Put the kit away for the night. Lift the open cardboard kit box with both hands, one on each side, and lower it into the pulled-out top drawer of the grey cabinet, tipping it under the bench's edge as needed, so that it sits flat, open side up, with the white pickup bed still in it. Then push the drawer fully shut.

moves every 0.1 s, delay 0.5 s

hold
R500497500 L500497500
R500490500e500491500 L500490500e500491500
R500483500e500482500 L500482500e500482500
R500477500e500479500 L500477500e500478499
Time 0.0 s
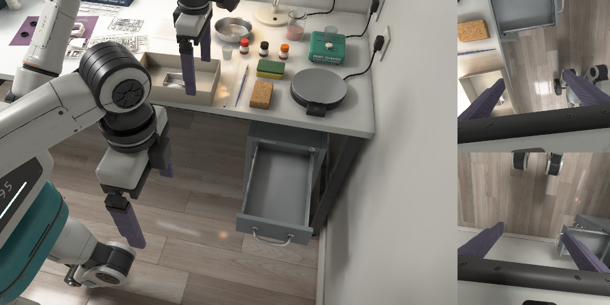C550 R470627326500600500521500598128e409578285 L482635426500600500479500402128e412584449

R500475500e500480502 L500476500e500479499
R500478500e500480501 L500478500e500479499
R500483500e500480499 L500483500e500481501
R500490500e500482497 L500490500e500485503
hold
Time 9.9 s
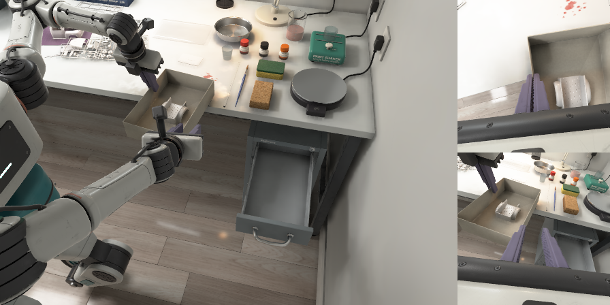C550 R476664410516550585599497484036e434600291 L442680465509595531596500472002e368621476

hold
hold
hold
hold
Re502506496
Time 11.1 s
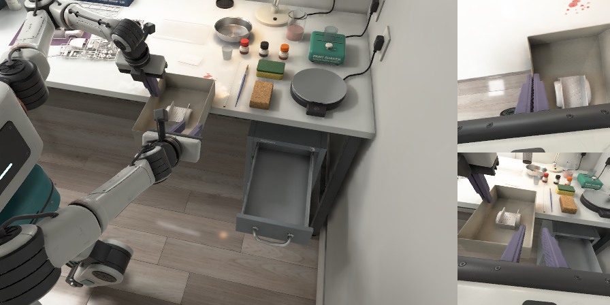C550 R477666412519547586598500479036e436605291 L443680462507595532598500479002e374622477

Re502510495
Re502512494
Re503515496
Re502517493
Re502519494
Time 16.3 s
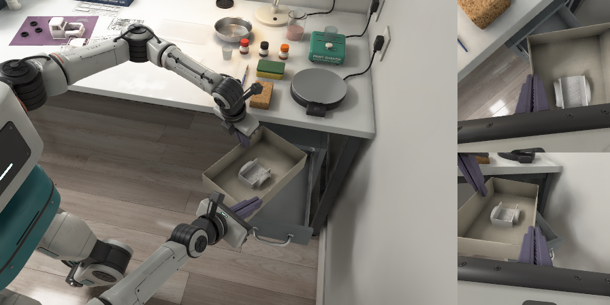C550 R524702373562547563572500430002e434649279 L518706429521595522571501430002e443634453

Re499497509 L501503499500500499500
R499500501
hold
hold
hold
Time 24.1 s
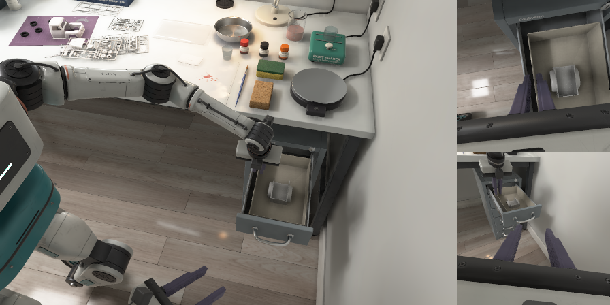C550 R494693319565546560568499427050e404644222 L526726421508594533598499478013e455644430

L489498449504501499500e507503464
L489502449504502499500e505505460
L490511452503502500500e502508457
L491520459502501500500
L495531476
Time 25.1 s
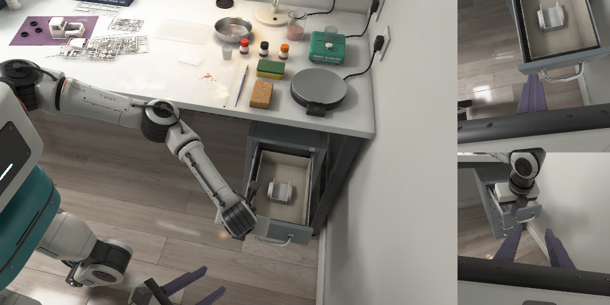C550 R494693319565546560568499427050e404644222 L514730370511589544597501474000e459649395

hold
hold
L502500509501501500500
L504500518502501500500
L505500526504501499500
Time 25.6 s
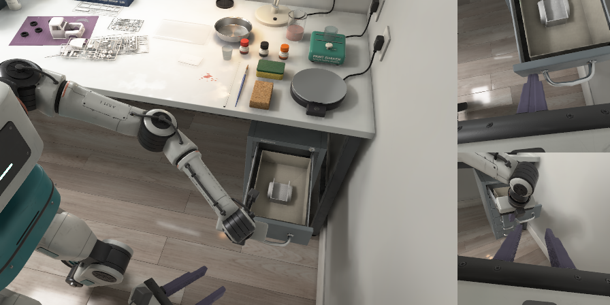C550 R494693319565546560568499427050e404644222 L516738375512589544597500474000e458653396

L507500535506501498500e501497516
L509500541507502498500
L510500546508502498500
L511500552509502497500
L512499556510502497500
L512499558510503497500e498498522
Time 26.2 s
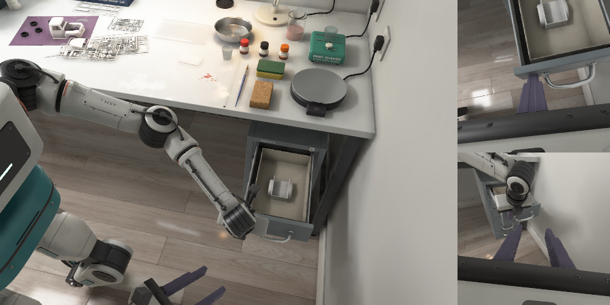C550 R494693319565546560568499427050e404644222 L517738381513588546596500472000e458653400

L512499559510503497500e497498521
L512498558510503496500e497500520
L512498556510503496500e497502516
L511498551509502497500e496502512
L510498545507502497500
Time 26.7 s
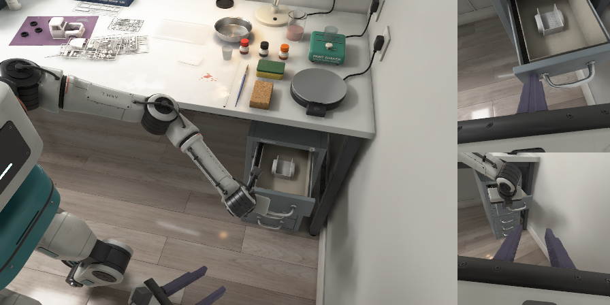C550 R494693319565546560568499427050e404644222 L522738405519580557595500468000e457653410

L508498537505501498500
L506498530
L505499523
L503499519
L502499510
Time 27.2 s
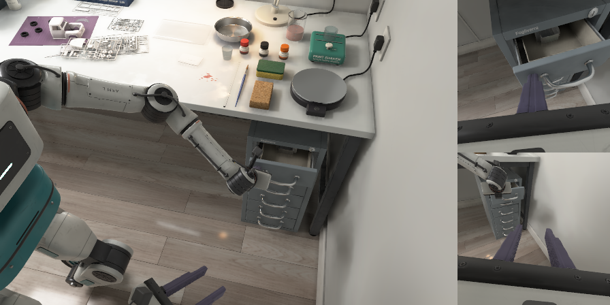C550 R494693319565546560568499427050e404644222 L528738435527568569593500463000e455653420

hold
L500501498
hold
hold
hold
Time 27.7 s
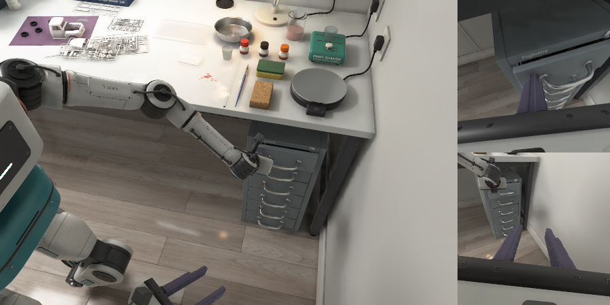C550 R494693319565546560568499427050e404644222 L532738450529564571593500462000e453654425

L499501498
hold
L500501499
hold
hold
hold
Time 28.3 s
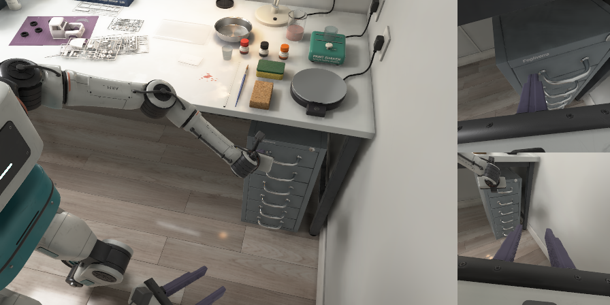C550 R494693319565546560568499427050e404644222 L532738451529564571593500462000e453654425

L500500501
L501500504
L501500506
L501500506
L501499505
L501500505
L502500505
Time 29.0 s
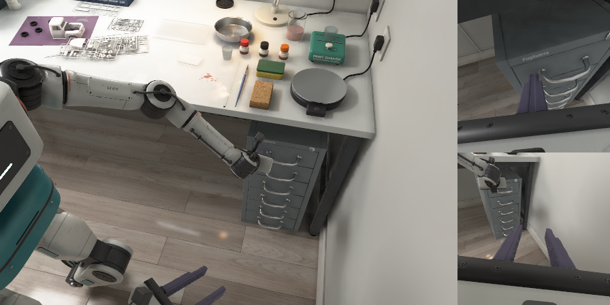C550 R494693319565546560568499427050e404644222 L532738451529564571593500462000e453654424

L501500506
L502500506
L502500507
hold
hold
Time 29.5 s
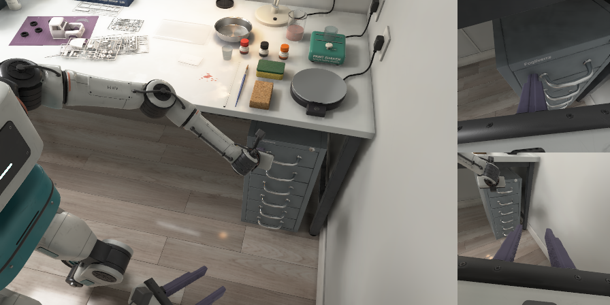C550 R494693319565546560568499427050e404644222 L532738454529564571593500462000e453654425

L497496499
L492493490501501500540e500490510
L487489477500501500540
L483487469500500500540
L481486465500499500540
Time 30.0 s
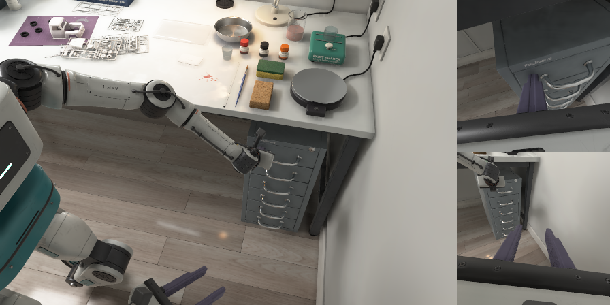C550 R494693319565546560568499427050e404644222 L532738454528565571593500463000e453654425

L480485463500500500538
L481485466e504492499
L484487471
L488490477
L491493483
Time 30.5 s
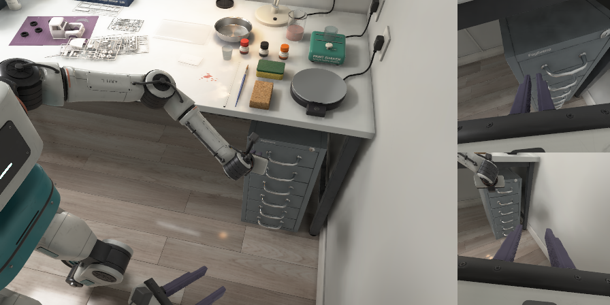C550 R494693319565546560568499427050e404644222 L526733444529564571592500462023e453650430

L495497491
hold
hold
hold
hold
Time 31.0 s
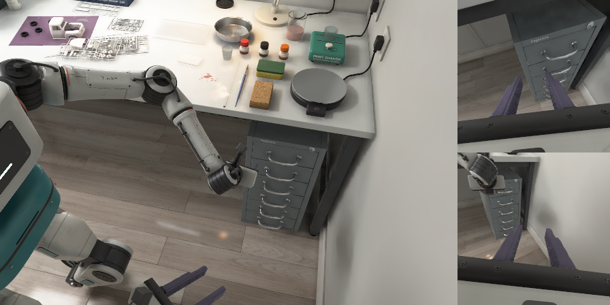C550 R494693319565546560568499427050e404644222 L517726427530564571592500462050e454646429

hold
L500500501
hold
hold
hold
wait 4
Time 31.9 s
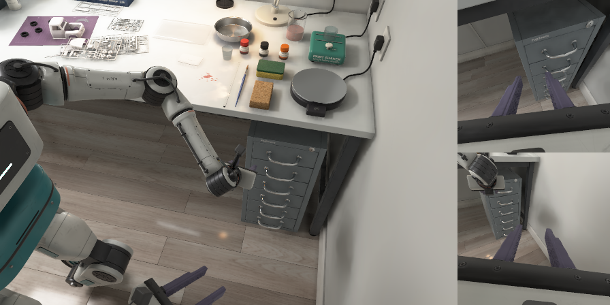C550 R494693319565546560568499427050e404644222 L516726426529564571592500462050e454646429

hold
hold
hold
hold
hold
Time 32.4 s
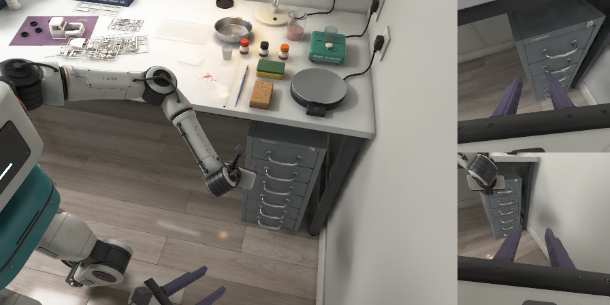C550 R494693319565546560568499427050e404644222 L516726426529564571592500462050e454646429

hold
hold
hold
hold
hold
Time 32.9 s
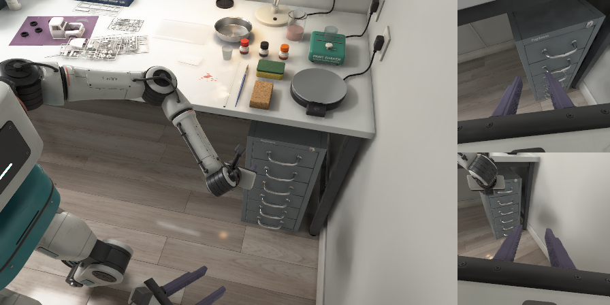C550 R494693319565546560568499427050e404644222 L516726426529564571592500462050e454646429

done
